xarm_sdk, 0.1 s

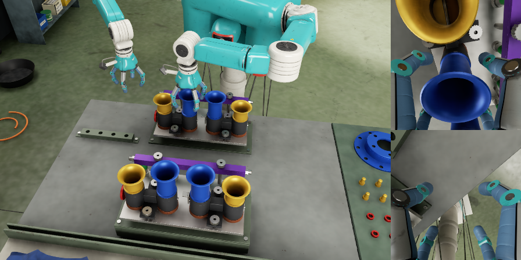R 456 -196 144, 0 0 -100, -88 -48 0, 81, tips 0 -47 123, 47 0 123, 0 47 123, -47 0 123. L 433 78 174, -1 1 -100, -44 -90 -1, 81, tips 0 47 123, 47 0 123, 0 -47 123, -47 0 123. Base. Camera 1160 652 916, -58 -43 -69, -60 80 0
right.set_servo_cartesian([455.8, -196.2, 143.6, -179.8, -0.1, -61.1])
right.set_gripper_position(547)
right.move_thumb(0.0, -47.2, 123.1)
right.move_index(46.9, 0.0, 122.9)
right.move_middle(0.0, 47.3, 123.5)
right.move_ring(-46.9, 0.0, 123.0)
left.set_servo_cartesian([433.3, 78.0, 174.5, -179.7, 0.8, -26.3])
left.set_gripper_position(545)
left.move_thumb(0.0, 47.1, 123.1)
left.move_index(47.1, 0.0, 123.2)
left.move_middle(0.0, -47.1, 122.9)
left.move_ring(-47.3, 0.0, 123.4)
base.move(0.0, 0.0, 0.0)

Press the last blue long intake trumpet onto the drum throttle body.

right.set_servo_cartesian([455.8, -196.2, 143.6, -179.7, -0.1, -61.1])
right.set_gripper_position(548)
right.move_thumb(0.0, -46.5, 122.6)
right.move_index(47.2, 0.0, 122.4)
right.move_middle(0.0, 47.5, 123.5)
right.move_ring(-47.5, 0.0, 122.6)
left.set_servo_cartesian([433.4, 77.9, 198.5, -179.7, 0.8, -26.3])
left.set_gripper_position(549)
left.move_thumb(0.0, 46.6, 122.7)
left.move_index(46.6, 0.0, 123.4)
left.move_middle(0.0, -47.3, 122.6)
left.move_ring(-47.2, 0.0, 123.5)
